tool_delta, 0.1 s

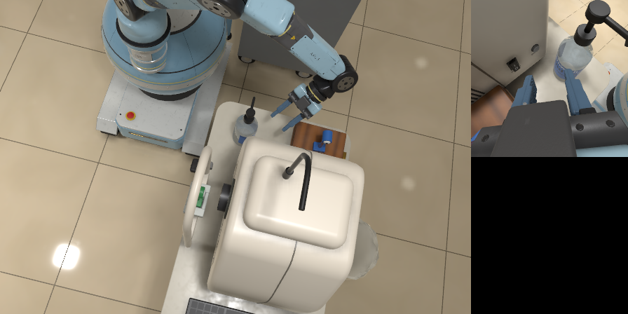R 254 1205 519, -65 64 -40, -65 -20 74, 44. Camera 1355, 9 95 31, 100 -9 0

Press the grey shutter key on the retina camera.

R498511463500500500527
